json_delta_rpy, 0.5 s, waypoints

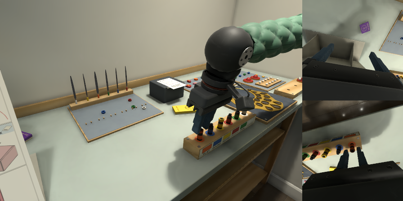R 533 -151 79, 17 0 -99, 0 100 0, 26. L 818 333 237, 0 0 -100, 0 -100 0, 110. Base. Camera 297 182 349, 73 -52 -45, -58 -81 -1

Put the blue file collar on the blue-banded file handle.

{"right": {"position": {"x": 160.5, "y": 69.5, "z": 8.3}, "rotation": {"roll": 0.0, "pitch": -0.1, "yaw": 0.0}}, "left": {"position": {"x": 0.0, "y": 0.5, "z": -0.1}}}
